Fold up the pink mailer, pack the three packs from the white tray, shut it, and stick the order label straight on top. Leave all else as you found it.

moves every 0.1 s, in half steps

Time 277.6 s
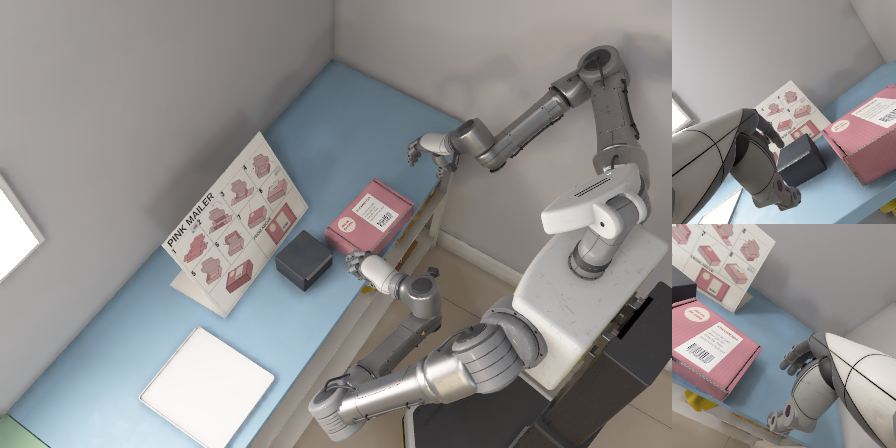C558 R567891540500600500421500561065t512510634i525591635m506591635r489592632e667806548 L520899463461587531569550447043t512490634i516408635m507453580r489457571e506872362

hold
hold
hold
hold
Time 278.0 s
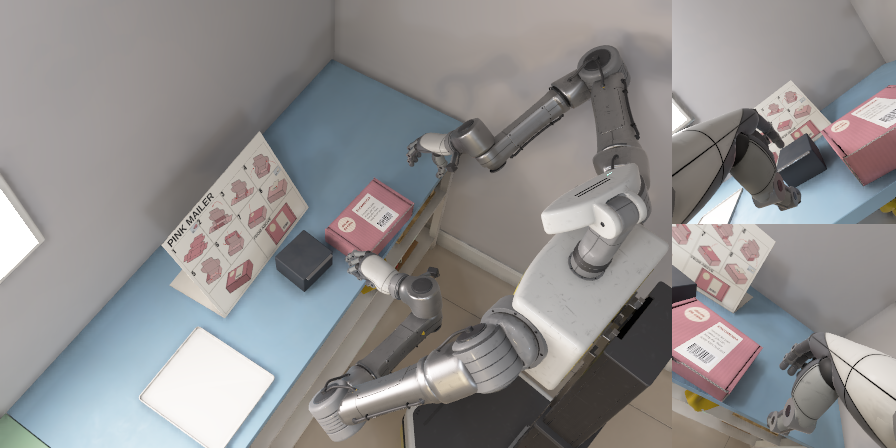C558 R567891540500600500421500561065t512510634i525591635m506591635r489592632e667806548 L520899463461587531569550447043t512490634i516408635m507453580r489457571e506872362

done
